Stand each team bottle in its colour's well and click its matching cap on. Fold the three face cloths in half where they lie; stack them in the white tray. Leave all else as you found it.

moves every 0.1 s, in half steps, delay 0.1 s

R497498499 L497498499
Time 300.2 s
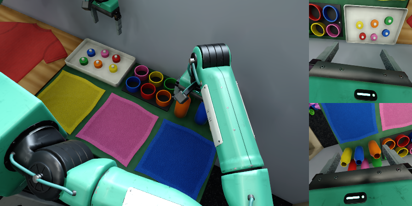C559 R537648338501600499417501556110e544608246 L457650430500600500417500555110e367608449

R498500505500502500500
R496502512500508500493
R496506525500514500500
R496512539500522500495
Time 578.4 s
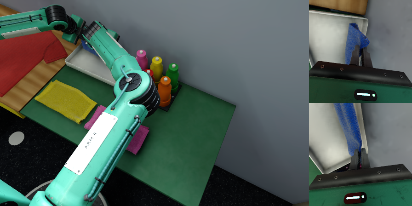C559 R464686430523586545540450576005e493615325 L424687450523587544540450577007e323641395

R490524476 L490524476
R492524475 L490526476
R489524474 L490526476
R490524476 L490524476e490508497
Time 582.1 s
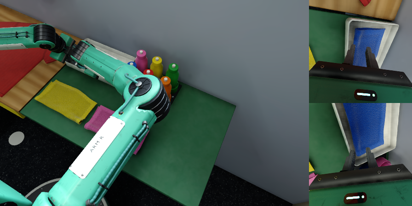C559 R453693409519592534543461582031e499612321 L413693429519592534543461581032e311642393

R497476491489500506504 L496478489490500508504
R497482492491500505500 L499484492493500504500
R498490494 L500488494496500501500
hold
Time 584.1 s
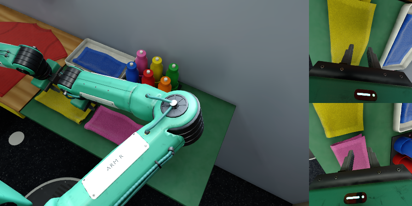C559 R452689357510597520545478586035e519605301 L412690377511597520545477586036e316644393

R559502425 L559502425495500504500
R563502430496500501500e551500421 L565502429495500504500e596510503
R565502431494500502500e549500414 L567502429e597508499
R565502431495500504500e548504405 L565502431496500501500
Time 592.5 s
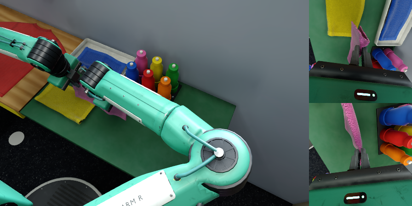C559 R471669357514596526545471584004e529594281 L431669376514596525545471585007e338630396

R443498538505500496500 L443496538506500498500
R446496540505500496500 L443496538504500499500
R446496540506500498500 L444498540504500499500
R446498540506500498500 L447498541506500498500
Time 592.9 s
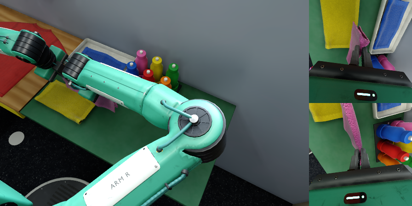C559 R457668367516594529544467583004e521593294 L417669386516594529544467583007e322630396

R450498545506500498500 L450498545
R455498549506500498500e454498552 L454498550504500499500
R464498555506500498500 L464498555506498498500
R471498558506498498500 L471498558506498498500
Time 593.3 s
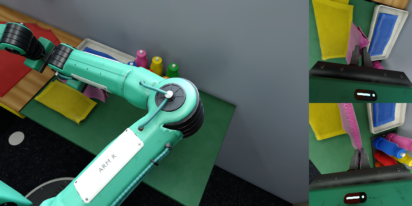C559 R448668377518593532544464582004e511593306 L408669397517593532544464583008e308630394

R483500561506498498500 L483498561504500499500
R493500566506500498500 L493498566506500498500e485514494
R504500566506500498500 L504500566506500498500e497512499
R514500565507500496500 L514500565506500498500
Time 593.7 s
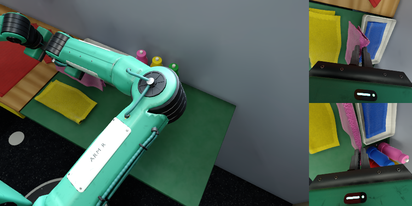C559 R446669392519592534543461581004e504595313 L406669411518592534543461581008e304632392

R523500562507500496500 L521498562506500498500
R529500560506500498500 L528500558506500498500
R531502559506500498500 L530500557506500498500
R530500557508500497500 L532500557
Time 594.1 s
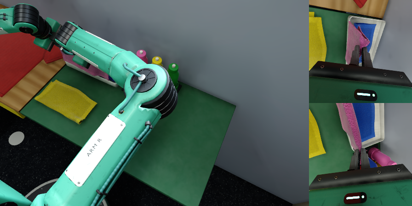C559 R452670407521590537542457580004e500599317 L412670426519591538543458580008e309632394

R529500554e482512517 L529500554505500496500
R528500550506500498500 L529500549
R526498544506500498500 L526498544504500499500
R525500542506500498500 L525498542506500498500
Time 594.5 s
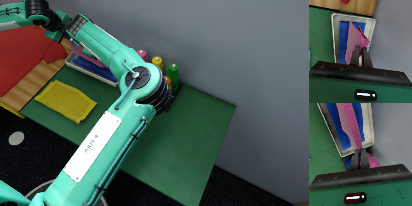C559 R458670418522589540542454579004e497601320 L418671438521589540542455579008e316633395

R524500540506500498500 L522498539
R520500535 L520500535504500499500
R517498532503500497500 L519498531
R516498528 L517498526504500499500
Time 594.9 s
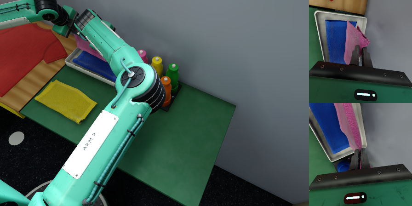C559 R463670428523588542541452577004e494604323 L423671447522588542541453578008e322633396

R517498524504500499500 L515498525
R513498519 L513498521e517496501
R512498517504500499500 L510498516502500499500
R509498514 L508496512
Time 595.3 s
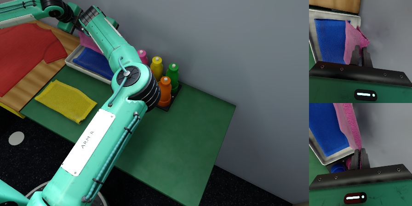C559 R466671432524587544541451577004e491606324 L425671452522588543541452577008e326632396

R508498510 L508498510502500499500
R504498507502500499500 L506496506
L503498501502500499500
hold
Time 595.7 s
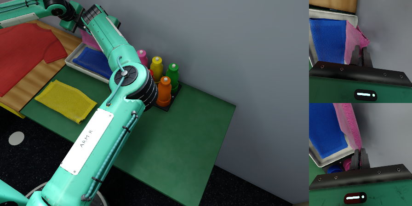C559 R467671434524587544541450576004e490607325 L426671454523587544541451577008e327633396

hold
hold
hold
hold
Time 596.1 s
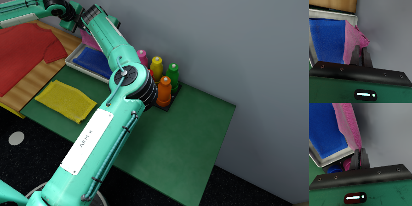C559 R466671434524586544540450576004e490607325 L426671454523587544541451577008e327633396

R502496495 L501496496
R504498494 L502496495
R504498494
hold
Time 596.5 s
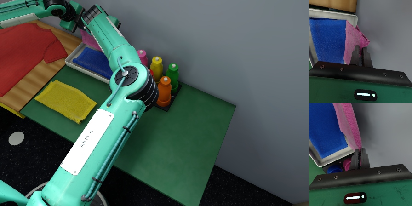C559 R467671434524587544541450576004e491607325 L427671453523587544541451577008e327633396

hold
hold
hold
hold
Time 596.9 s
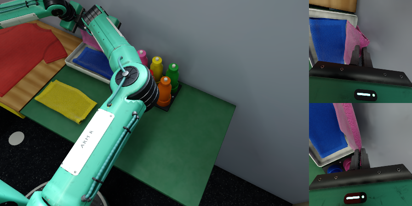C559 R467671434524587544541450576004e491607325 L427671453523587544541451577008e327633396

hold
hold
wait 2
R501500497 L501500497
R502504499 L502502499
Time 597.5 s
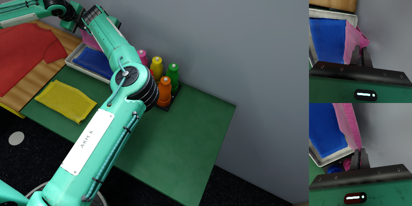C559 R467671434524587544541450576004e491607325 L427671453523587544541451577008e327633396

R503508501 L503506501
R503510501 L503510503
R503514501 L505514502
R503518503 L506518504
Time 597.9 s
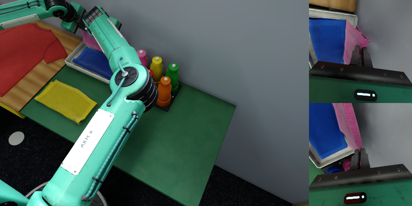C559 R467674435524587544540450576004e490609326 L427674455523587544541451577008e328634396

R505522502 L504522505
R504524501 L503526503
R501528496 L501528497
R496528489 L497528491
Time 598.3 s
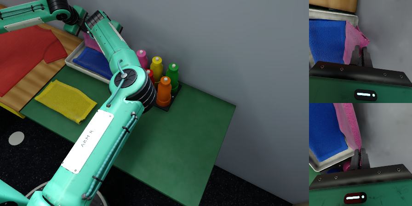C559 R468680436524587544540450577004e490613326 L428680456523587544541451577008e329637396

R494524481 L492526484
R490522476 L490524478
R489522474 L490522476
R489522474 L489520474
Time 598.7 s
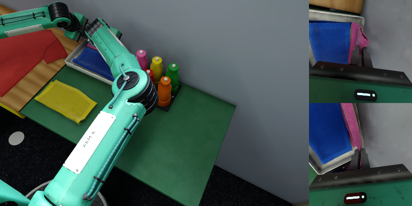C559 R466685432524586544540450576004e492614325 L426686452523587544541451577008e326640395

R489522474 L489520474
R489522474 L489520474
R489520474 L487522475e484506497
R489520474 L487522475
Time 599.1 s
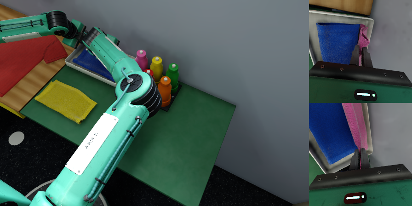C559 R463691426524586544540450576004e494615324 L423692447523587544541451577008e321642394

R489520474 L489520474
R489520474 L489520474499500498500
R488520472501500502500 L487520475
R489520474 L489520474
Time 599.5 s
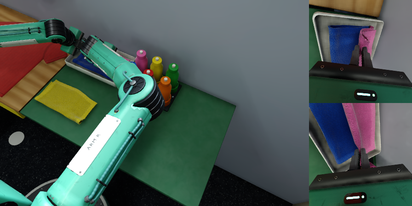C559 R461695422524586545540450576004e496616323 L421696442524587544540450577008e317645393

R490520476500500500500e500506500 L490518476
R490518476e500506500 L490518478
R491514480e500506500 L491516480
R492512482 L492514482
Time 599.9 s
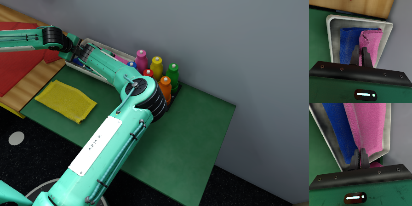C559 R458701417523587544541450576004e497617323 L418701437524587544540450577008e314647392

R495510485500500500500 L493510486
R495508487 L495506487
R497506491 L497504491
R499504492 L497504492
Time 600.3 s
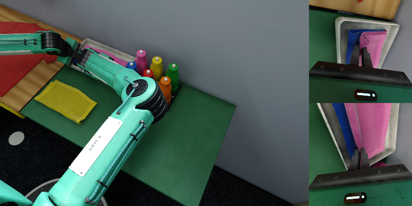C559 R457703415523587544541450577004e497618323 L417703435524587544540450577008e313648392

hold
hold
hold
R499498498500500500519 L499496498500500500515
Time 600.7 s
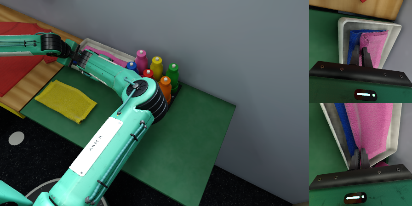C559 R457703414523587544541450577004e497618322 L417704434524587544540450577008e313648392

hold
L501498497
hold
R501496496 L501496496
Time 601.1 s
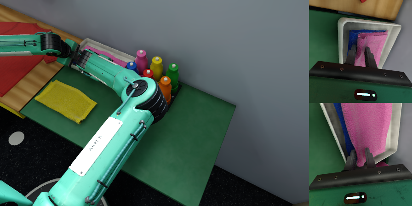C559 R457703414523587544541450577023e497618323 L417704434524587543540451577023e313648392

R500492494 L498492494
R497488491 L497486492
R495482487 L496480489
R495474485 L493476486
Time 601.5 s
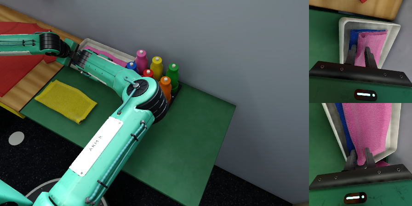C559 R456701413523587544540450577023e498616322 L416701433524587544540450577023e312647392

R495470485 L492470484
R492468484498500501503 L493468486499500503503
R493468486491500505500 L495468485493500504500
R494466487486500507505 L495468485488500508503
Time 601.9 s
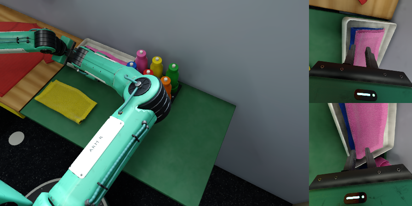C559 R454694410521589540542455579029e499612321 L414694430522589540542454579029e310644392

R495468487486500507500 L495468485484500510500
R495468485486498509503 L494466487486500507503e515476507
R495470487487500506500 L494470487487500506500
R497474491489500506503 L496474489489500506503
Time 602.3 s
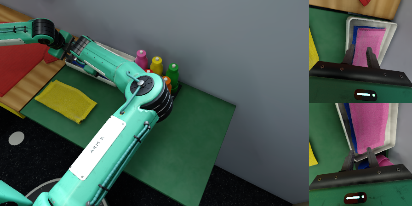C559 R453688407517593532543464583032e500609320 L413688428517593532544464583032e312640393

R497482492491500505500 L497482491491500505500
R500488494494500502500 L498488494495500504500
R499494496498500501500
L501496497
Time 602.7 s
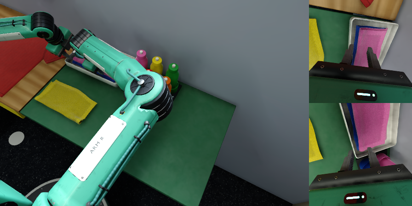C559 R452685407514595527544469584035e500608320 L412686427514595527545469584035e313638394

hold
hold
R496498489 L496498489
R490498478498500501500 L488500479498500501500
R482500466496500501500 L480500467
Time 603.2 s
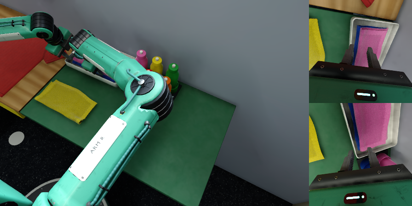C559 R451686404514595526544470585035e500608319 L411686424514595527545470584035e312638393

R474500454496500501500 L474500456497498503500
R465502442497500503500 L466500444495498504500
R460502433495500504500e506490494 L460502433495500504500
R456502428492500503500 L456504428495500504500
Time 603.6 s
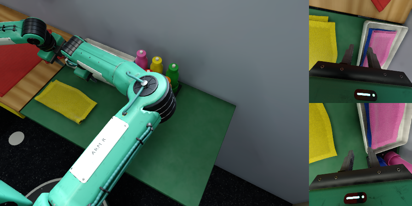C559 R444686393512596524545473585035e502606318 L404687413512596524545473585035e305639391

R456502426492500503500 L456504426492500503500
R456504426493500504500 L456504428492500503500e462496488
R456504426493500504500 L456504428493500504500
R458502426494500502500 L456502428493500504500
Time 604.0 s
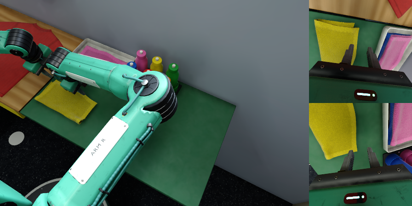C559 R432688375510598519545479587035e502605317 L393688395510598519545479587035e296638388

R457504424494500502500 L456504426493500504500
R459514429493500504500 L459514429495500504500
R462526437493500504500e491512510 L463526436494500502500
R472534450494500502500 L473534452494500502500
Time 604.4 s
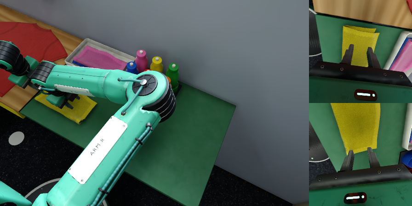C559 R424691362508599515546483587035e500606319 L385691382508598516545483587035e288640385

R483536468494500502500 L483538468495500504500
R491532480 L492532482
R496524489 L497520491498500501500
L497510492
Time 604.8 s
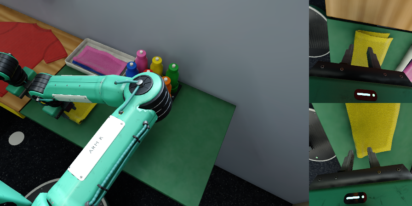C559 R421699357507599512546486588035e499610320 L382699378506599513546486588035e287643383

hold
R501498497
hold
hold
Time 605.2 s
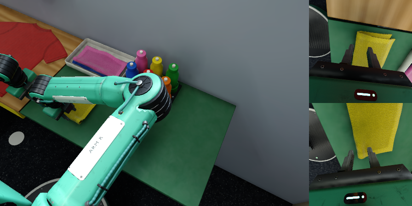C559 R421699357507599513546486588035e499610320 L382699378506599513546486588035e286643383

hold
R499508498 L501508497
R502518499 L501518497
R502528499 L501528497
R502532499 L501532497
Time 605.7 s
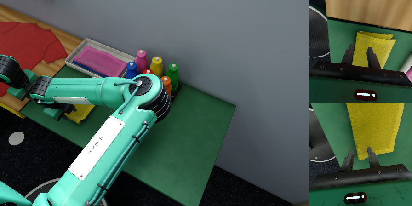C559 R422702357507599512546486588035e499613321 L382703377506599513546486588035e286645383

R502530499 L501530497500502500500
R501522497499500503500 L501522497
R501510497 L499510498
hold
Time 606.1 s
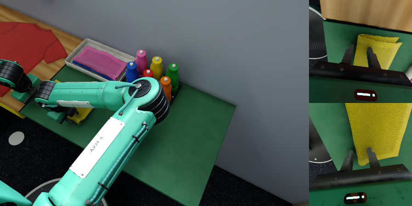C559 R422708358506599512546487588035e499617321 L382708377507599512546486587035e286647382

L501498497
hold
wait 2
R501500497
R501502497 L499500498
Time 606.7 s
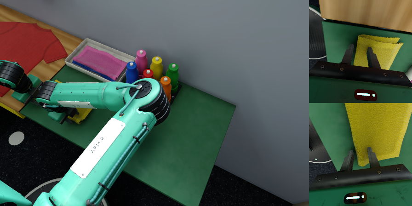C559 R422708358506599512546487588035e499617321 L382708377507599512546486587035e286647382

R501504497 L499504498
R499504498 L501504497
R499504498 L501502497
R501504497 L501504497
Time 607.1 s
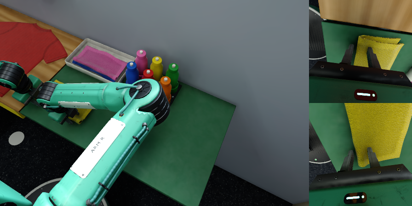C559 R422709358506599512546487588035e499617321 L382709377507599512546486587035e286647382

R501504497 L501504497
R501504497 L501504497
R501504497500500500493 L501504497498500501493
hold
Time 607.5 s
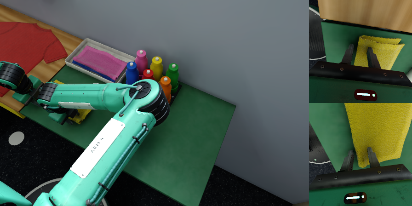C559 R422709358506599512546486588033e499618321 L382710377507599512546486588028e287648382

L499502496
R501502496500500500497
hold
hold
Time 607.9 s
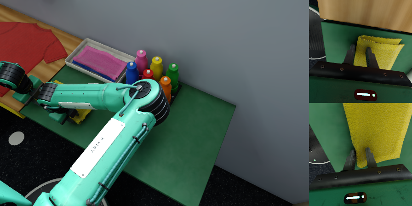C559 R422709358506599513546486588026e499618321 L382710377507599512546486588028e286648382

R499504496498500501495 L499502496501500502493
hold
hold
hold
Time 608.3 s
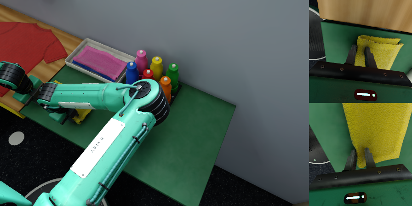C559 R422709358506599513546486588022e498618322 L382710378506599513546486587022e287648382

R501502496498500501492 L500504494498500501492
hold
hold
hold
R501504497500500500494 L497504492498500501493
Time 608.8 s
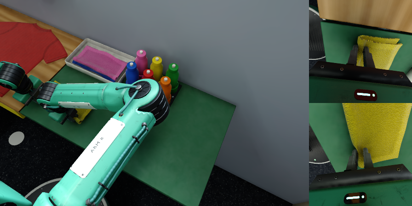C559 R422709358506599512546486588015e498618322 L382710378507599513546486587015e287648382

hold
R501504496498500501497 L498504494
hold
L498504494498500501495
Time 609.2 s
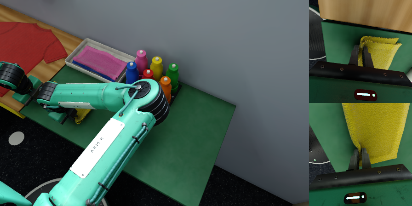C559 R422709358506599512546486588008e498618322 L382710377507599513546485587011e286648382

R501504496
L498504494499500503495
L498504494499500503495
hold
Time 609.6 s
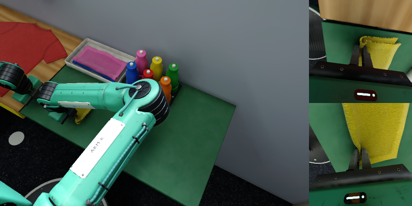C559 R422709358506599512546486588008e498618322 L382710377507599513546485587008e286648382

R501502496500500500500
hold
R501504496 L498502494
hold
L499504496
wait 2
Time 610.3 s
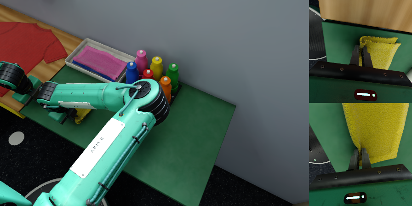C559 R422709358506599513546486588008e498618322 L382710377507599513546486587008e286648382

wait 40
R501500497 L499498496
R502496499 L499494498
R502490499500500500500 L500488500500500500500
R503482501502500499500 L502482499502500499500
R503474503504500499500 L503476501
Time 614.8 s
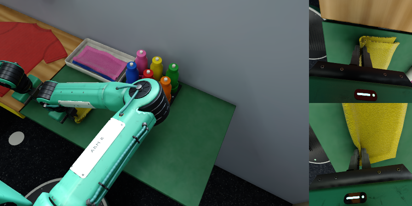C559 R422707359507599513546486588007e499616321 L382707378507599513546485587006e286647382

R503468503 L503470503502498499500
R504464505504500499500 L504464507504498499500
R504462507 L507460508504500499500
R508458510503500497500 L508456510504500499500
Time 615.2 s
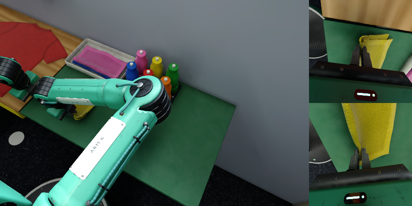C559 R423700360507599515546483587007e500612320 L383701379508599515546483587006e287644383

R509452514505500496500 L508452512506500498500
R512450517506500498500 L512448517505500496500
R516446522506500498500 L514446523505500496500
R517446526505500496500 L517444526506500498500
